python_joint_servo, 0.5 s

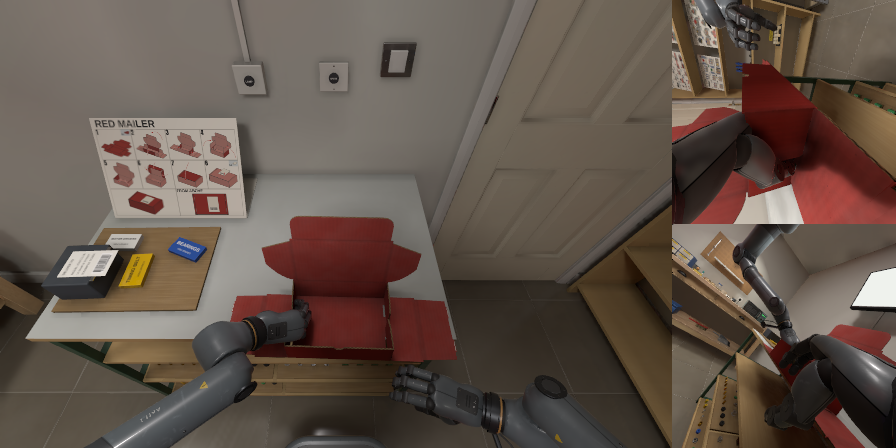R joints -35 47 -16 111 129 -50 -116, 244 -150 820, 23 60 -76, 27 71 65, 60, tips 17 9 123, 27 85 125, 6 85 124, -16 85 121. L joints -11 43 -46 115 21 -18 -60, 423 99 822, 72 -4 -69, 5 100 -1, 0, tips 17 -38 123, 24 -52 124, 6 -52 124, -13 -51 121. Torso joints 765. Base. Head 0 50. Camera 126 0 1516, 64 0 -76, 0 -100 0
right.servo_j([-0.607, 0.818, -0.276, 1.931, 2.247, -0.876, -2.019])
right.gripper.move(0.060)
right.move_thumb(0.017, 0.009, 0.123)
right.move_index(0.027, 0.085, 0.125)
right.move_middle(0.006, 0.085, 0.124)
right.move_ring(-0.016, 0.085, 0.121)
left.servo_j([-0.188, 0.759, -0.808, 1.999, 0.371, -0.313, -1.054])
left.gripper.move(0.000)
left.move_thumb(0.017, -0.038, 0.123)
left.move_index(0.024, -0.052, 0.124)
left.move_middle(0.006, -0.052, 0.124)
left.move_ring(-0.013, -0.051, 0.121)
torso.move(0.765)
base.move(0.000, 0.000, 0.000)
head.move(-0.001, 0.871)

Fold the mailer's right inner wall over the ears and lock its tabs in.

right.servo_j([-0.466, 0.751, -0.148, 1.426, 2.387, -1.316, -2.205])
right.gripper.move(0.063)
right.move_thumb(0.017, 0.006, 0.123)
right.move_index(0.027, 0.087, 0.125)
right.move_middle(0.006, 0.087, 0.124)
right.move_ring(-0.016, 0.088, 0.121)
left.servo_j([-0.194, 0.749, -0.808, 1.980, 0.361, -0.298, -1.064])
left.move_thumb(0.021, -0.063, 0.112)
left.move_index(0.023, -0.040, 0.119)
left.move_middle(0.006, -0.046, 0.121)
left.move_ring(-0.013, -0.047, 0.119)
head.move(-0.003, 0.870)
